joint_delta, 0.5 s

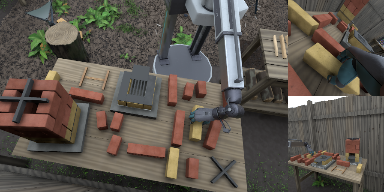R joints 12 78 252 -37 -85 104, 723 -261 59, -1 0 -100, -35 -94 0, 44, tips 17 16 122, 21 75 123, 3 75 123, -13 74 119, -28 73 108. Torso joints 618. Base. Camera 948 -651 990, -42 12 -90, 19 98 4

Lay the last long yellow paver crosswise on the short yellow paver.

R531576458495511358485t499535488i499482496m501490498r501496499l501500500 B500500500
